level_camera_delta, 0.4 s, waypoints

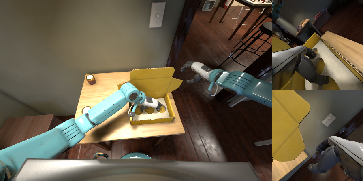R 273 415 398, -19 89 41, -38 -46 81, 53, tips 15 13 124, 21 81 125, 4 81 126. L 80 568 263, 1 100 6, -100 2 -10, 72, tips 15 -3 125, 21 -90 125, 4 -91 125. Base. Camera 1370, 0 81 58, 100 0 0

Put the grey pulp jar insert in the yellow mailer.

R500500500500500500501t500500500i500500500m500499499 L500505500500500500505t500503500i500497500m500497500
